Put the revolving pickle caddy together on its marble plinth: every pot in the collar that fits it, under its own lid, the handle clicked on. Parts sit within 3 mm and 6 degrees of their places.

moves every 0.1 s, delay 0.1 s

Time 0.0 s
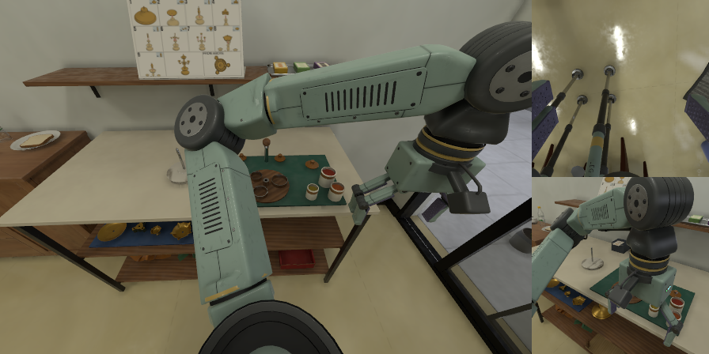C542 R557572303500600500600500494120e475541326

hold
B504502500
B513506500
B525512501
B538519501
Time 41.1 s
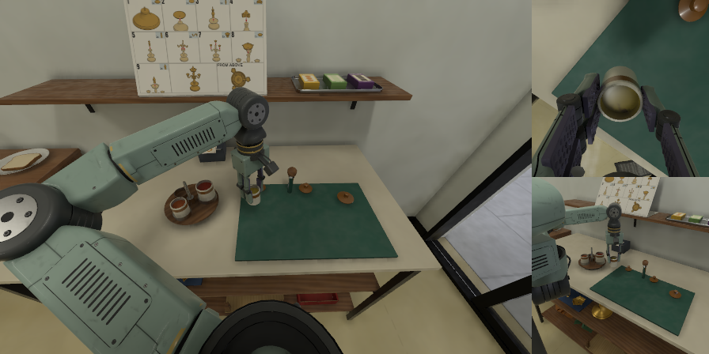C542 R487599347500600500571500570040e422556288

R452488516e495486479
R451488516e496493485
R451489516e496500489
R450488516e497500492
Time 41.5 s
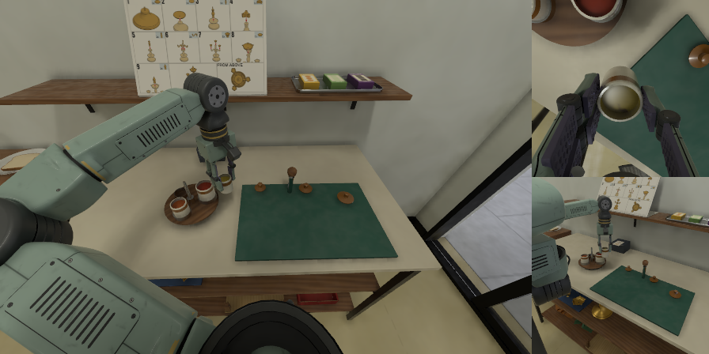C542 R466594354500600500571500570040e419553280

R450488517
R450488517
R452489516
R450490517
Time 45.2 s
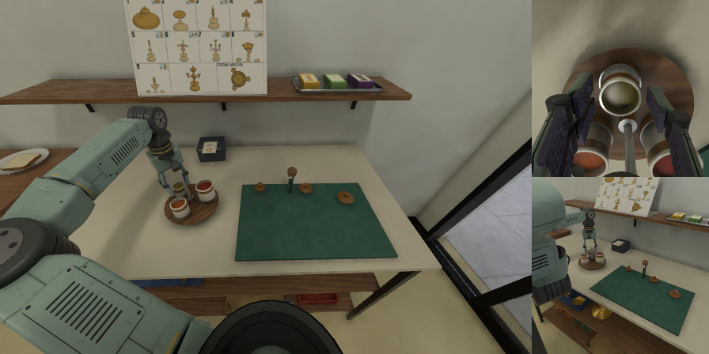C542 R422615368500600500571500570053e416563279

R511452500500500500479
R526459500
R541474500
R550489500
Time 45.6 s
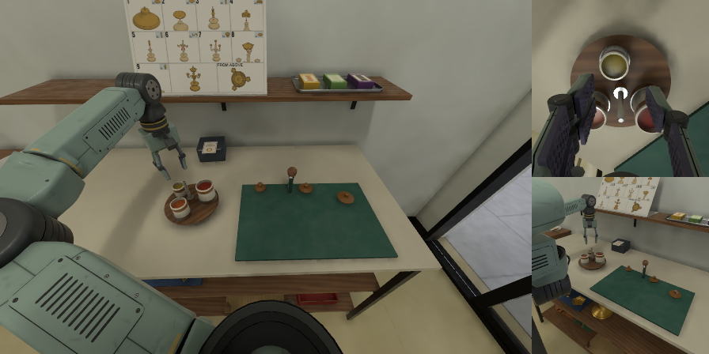C542 R427596368500600501571500570048e419553280

R554500500
R554503500
R554502500
R554502500
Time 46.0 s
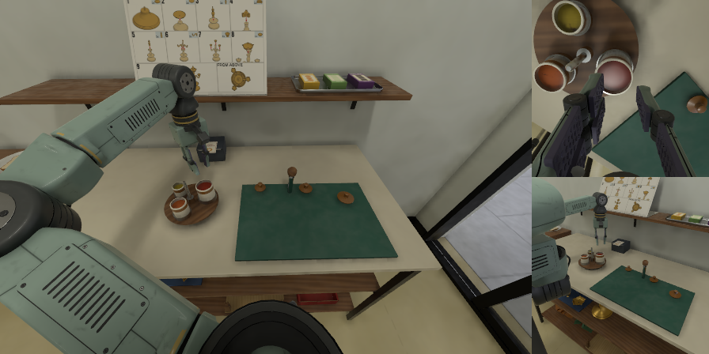C542 R449593368499600500571500570032e422550284

R555502500
R554502500
R554502500
R555502500
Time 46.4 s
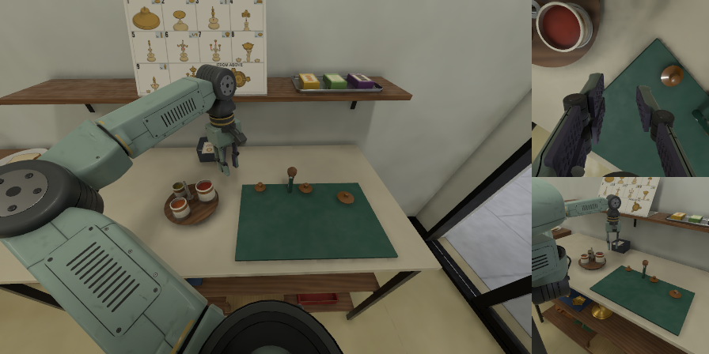C542 R473594368499600500571500570032e427548292

R555502500
R554502500e522493524
R555503500e525493525
R555502500e527494525
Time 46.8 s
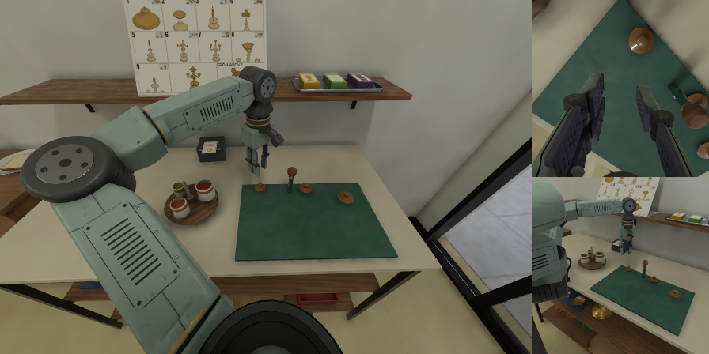C542 R497595368499600500571500570032e436546303

R553502500
R555502500
R555502500e533506528
R555502500e534513529
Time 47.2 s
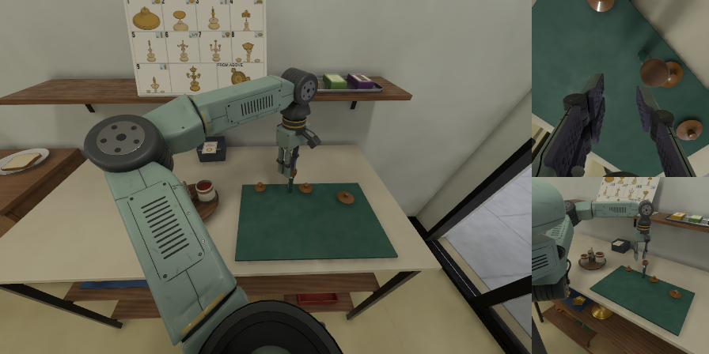C542 R521596368499600500571501570032e449544314

R555503500
R554502500
R555502500
R554502500
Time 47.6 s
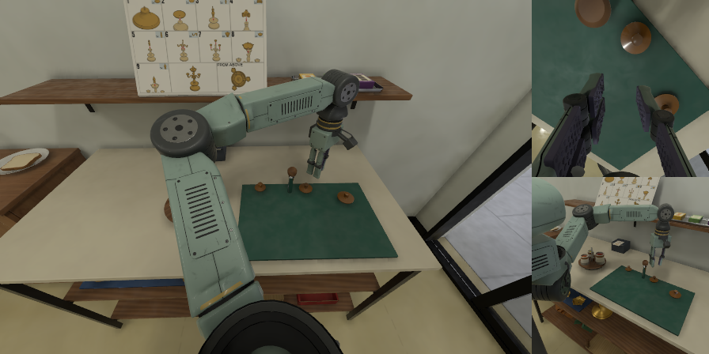C542 R545597368499600500571501570032e466546325

R552508500
R550517500
R540529500
R524540500
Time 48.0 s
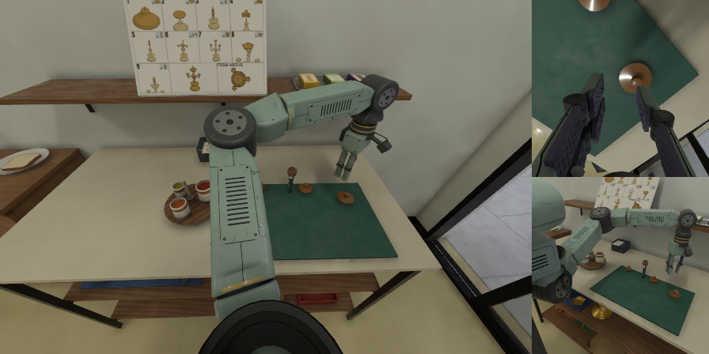C542 R567601368499600500571501570032e485548332

R511542501
R503535501
R500521500
R499509499
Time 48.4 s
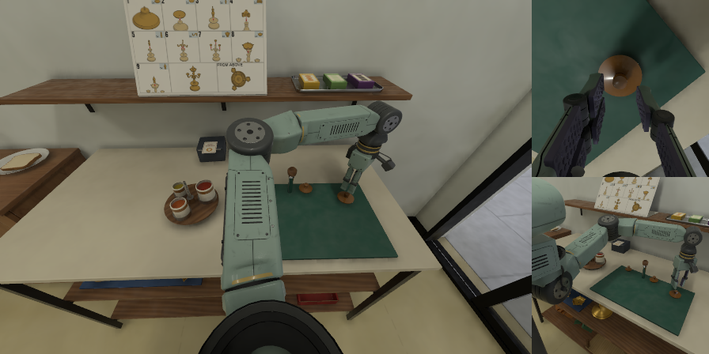C542 R574617368499600500571501570032e490556335

hold
hold
hold
R500508500
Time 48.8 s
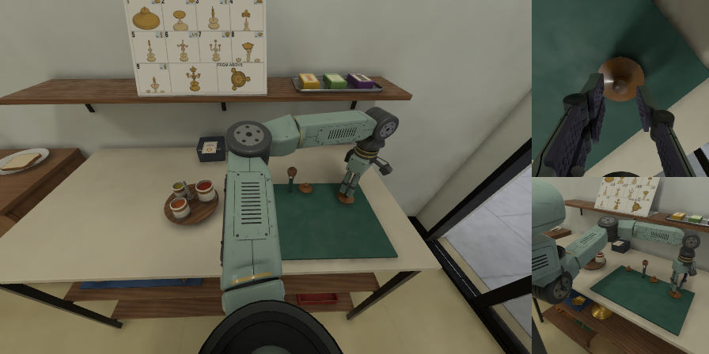C542 R574619367500600500571500570032e490557335

R500515500
R500517500
R501513500500500499467
R500508500
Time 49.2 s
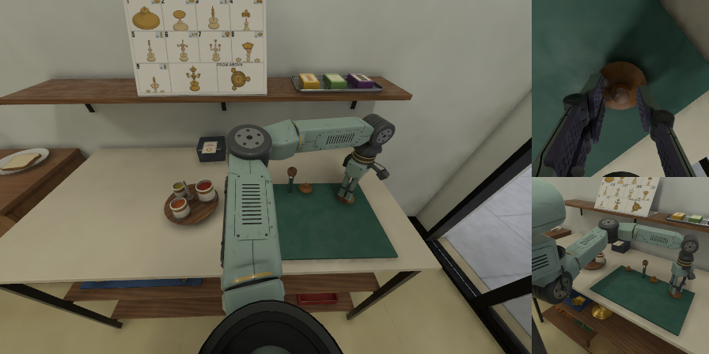C542 R574625367500600500571500570032e490559336

R499504500500500500500
R500501500
hold
hold
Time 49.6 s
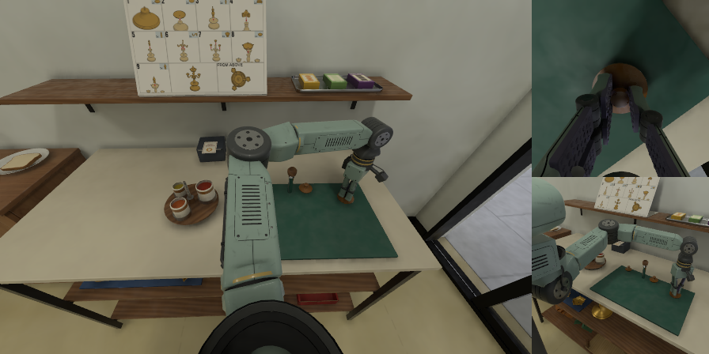C542 R574627367500600500571500570016e489561336

hold
hold
hold
R500493500
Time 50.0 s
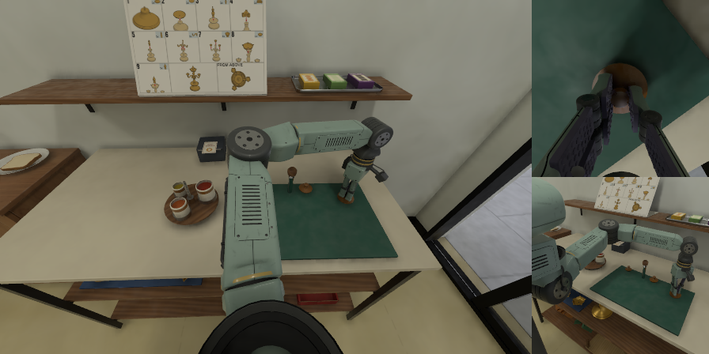C542 R574627367500600500571500570015e489561336

R500486500
R500485500
R500489500
R500493500
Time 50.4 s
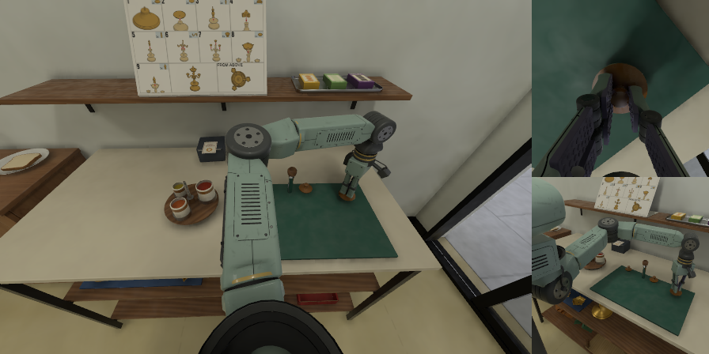C542 R574622367500600500571500570015e489559336

hold
hold
hold
R500486500
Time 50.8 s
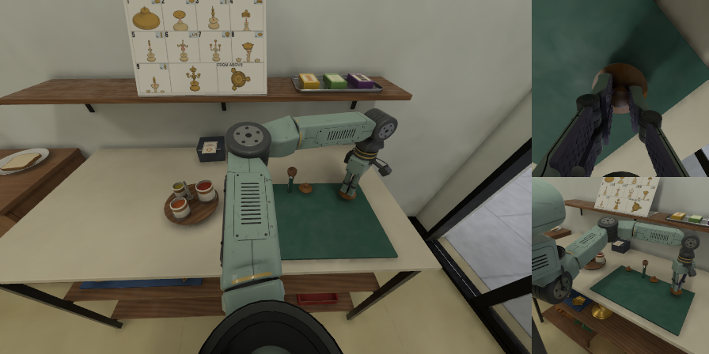C542 R574620367500600500571500570015e489558335

R500470500
R498456500
R493450500
R480454500
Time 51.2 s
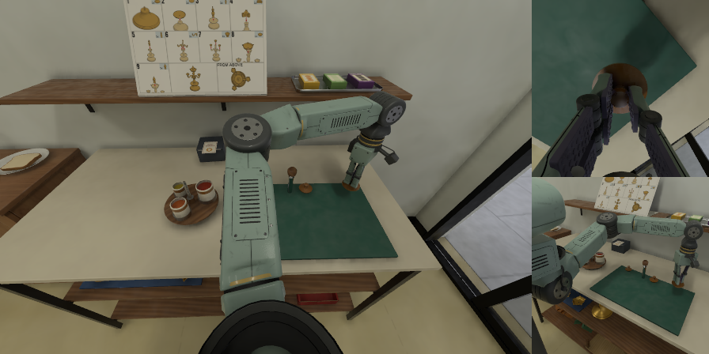C542 R574606367500600500571499570015e490553334

R466464500
R454479499
R448491499
R446497499
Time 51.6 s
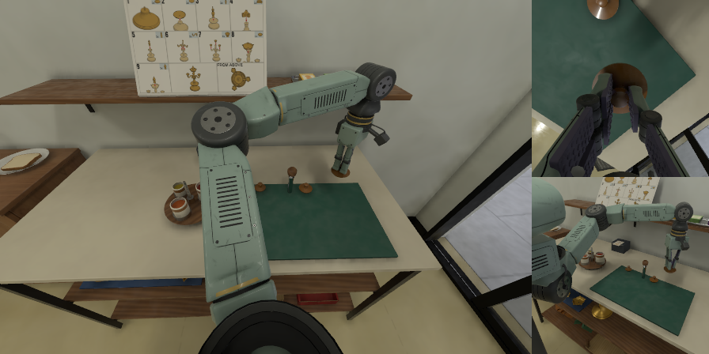C542 R557593367501600501571499570015e479545329

R446499499
R444500499
R445499499
R444499499
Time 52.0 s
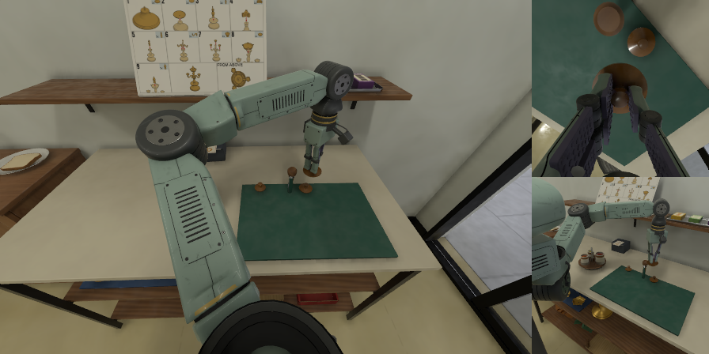C542 R534592367501600501571499570015e459546322

R445499499
R446499499
R447499499
R446499499e472502473
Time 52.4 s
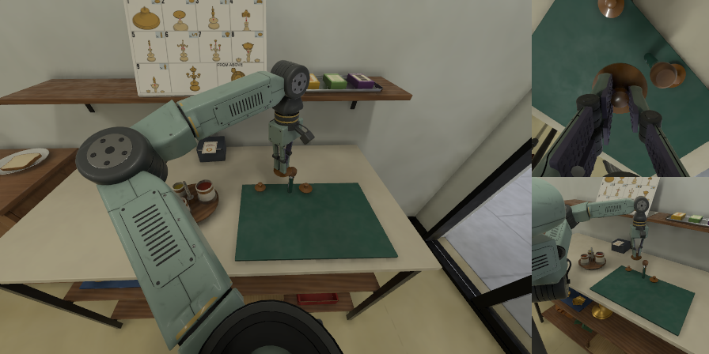C542 R510592366501600500571499570015e443548311

R445499499
R445498499
R446499499
R445499499
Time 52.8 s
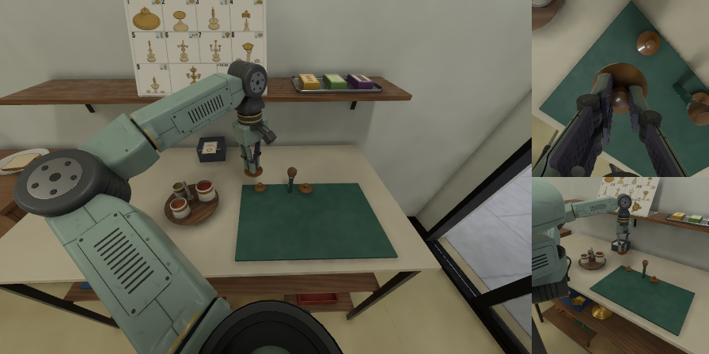C542 R486592366501600500571499570015e431550299

R446498499
R445498499
R445500499
R449506499e491498480
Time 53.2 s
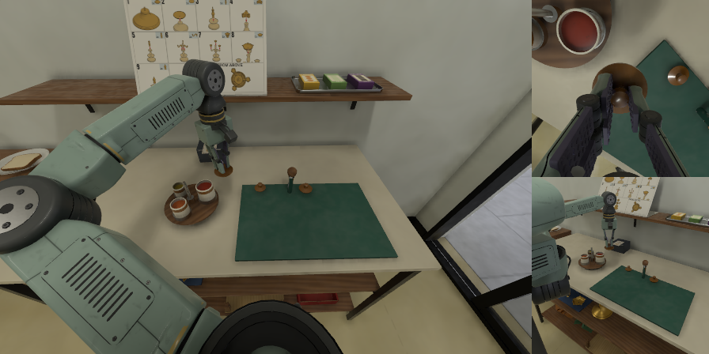C542 R462591366501600500571499570015e423553289

R457513499e493494480
R472519499e495498487
R488521500e496506495
R497514500
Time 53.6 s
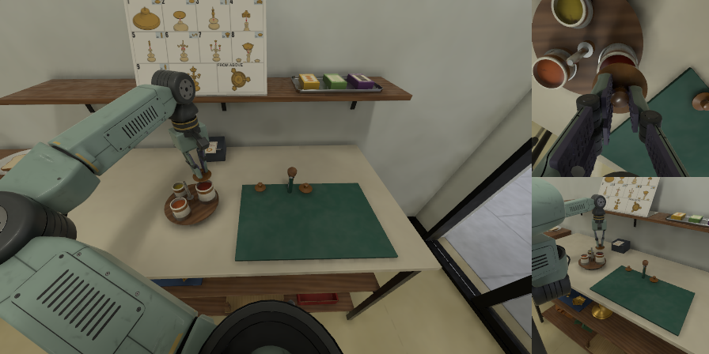C542 R446597365500600500571500570015e420553281

R500504500
hold
hold
R500507500
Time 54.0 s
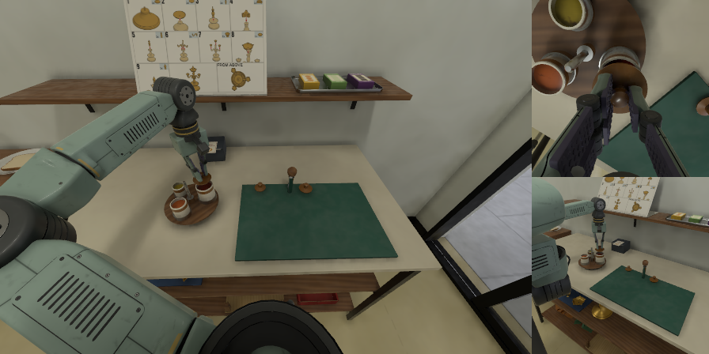C542 R446599365500600500571500570015e419554281

R500513500
R500514500
R500511500
R500509500
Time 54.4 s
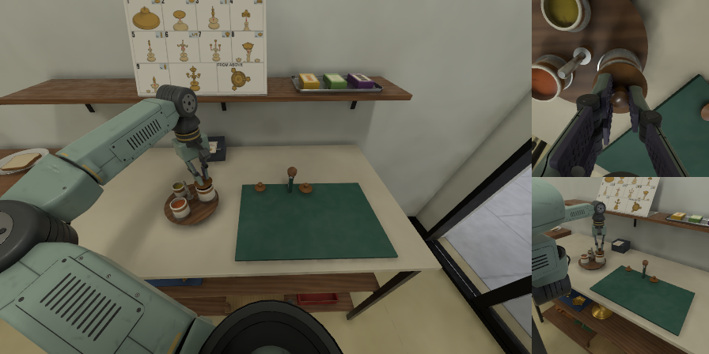C542 R446604365500600500571500570015e418556280

R500508500
R500505500
hold
hold
R500501500500500500515
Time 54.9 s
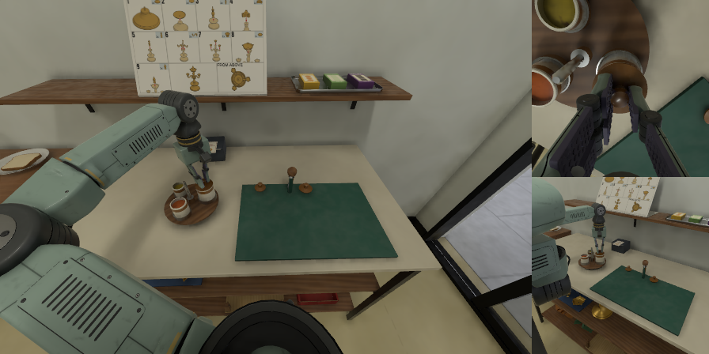C542 R446607366500600500571500570015e418558280

hold
hold
hold
hold
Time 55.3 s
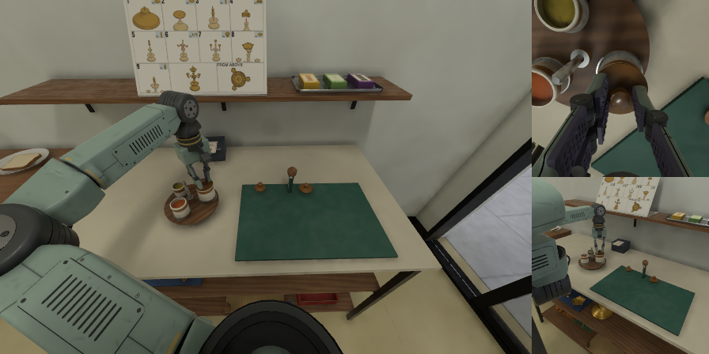C542 R446607365500600500571500570028e418558280

hold
R502493500
R504479500
R516475502
